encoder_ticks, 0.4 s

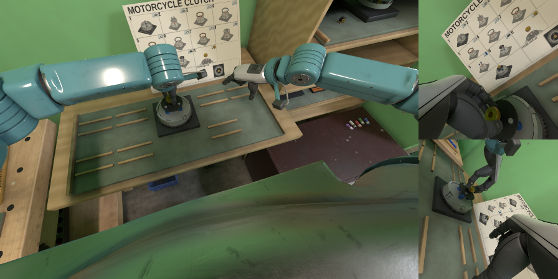R joints 45 69 -54 124 49 -41 11, 469 -231 125, 32 1 -95, 67 70 23, 64, tips 15 -7 124, 15 100 125, 7 44 74. L joints 86 9 -95 93 44 -91 100, 509 -3 118, 0 1 -100, -97 -23 0, 22, tips 17 -28 124, 24 -65 125, 6 -65 124. Torso joints 354. Base. Camera 113 -19 530, 44 -14 -89, -29 -96 0
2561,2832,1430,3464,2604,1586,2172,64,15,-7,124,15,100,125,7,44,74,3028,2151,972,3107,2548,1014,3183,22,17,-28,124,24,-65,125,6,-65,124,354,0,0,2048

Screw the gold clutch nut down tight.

2561,2832,1430,3464,2603,1585,2172,64,15,-7,124,15,100,126,7,43,73,3061,2308,943,3158,2679,1427,2613,7,15,-46,119,23,-58,123,6,-58,122,354,0,0,2048
